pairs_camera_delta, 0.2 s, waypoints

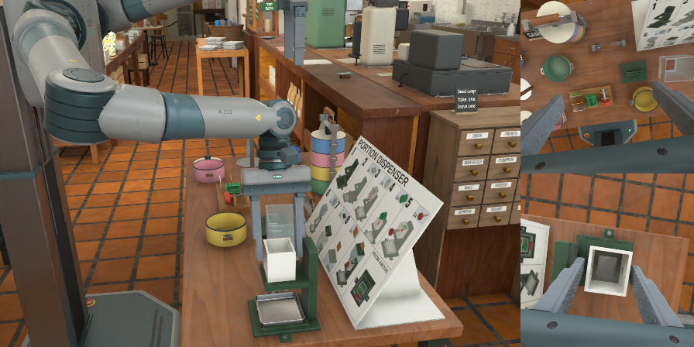R 36 153 891, 5 99 12, -99 6 -12, 66. L 90 -316 1236, 1 93 37, 13 37 -92, 128. Base. Camera 624, -2 -93 -37

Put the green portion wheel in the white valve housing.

R: position x=-1 y=-1 z=-1 rotation rx=+0.1 ry=+0.0 rz=+0.1 | L: position x=+0 y=+0 z=+0 | base forward=+0 left=+0 turn_left=+0.0
